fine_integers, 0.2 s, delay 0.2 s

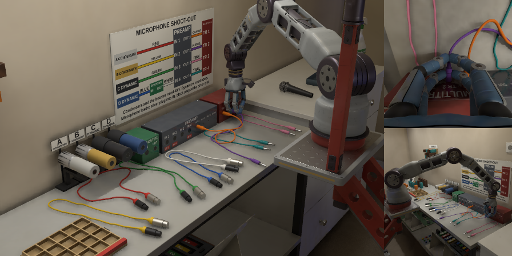R 778 -335 50, -9 6 -99, -3 100 7, 0, tips 19 -4 147, 18 8 147, -18 13 146, -18 -11 146. Base. Camera -309 1359 866, 56 -72 -41, -79 -62 0
77847,-33510,5035,502,-30515,-998,0,1872,-405,14735,1842,809,14729,-1842,1293,14605,-1842,-1054,14557,0,0,0

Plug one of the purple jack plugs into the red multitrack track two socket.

77541,-33537,5065,503,-30629,-956,0,1823,1661,13585,1842,-2049,13089,-1842,-1282,13352,-1842,1364,13306,3,3,2
